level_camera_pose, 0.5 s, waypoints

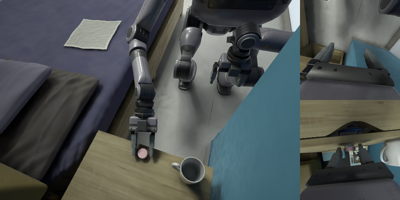R -73 578 156, -8 50 -86, 100 2 -8, 50. L 261 536 418, 0 100 0, 98 0 -21, 94. Camera 600, -7 84 54, 100 8 0
R482645289492550414600502492050 L565634355500600500598500479094

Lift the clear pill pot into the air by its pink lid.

R481644289489589455598502480047
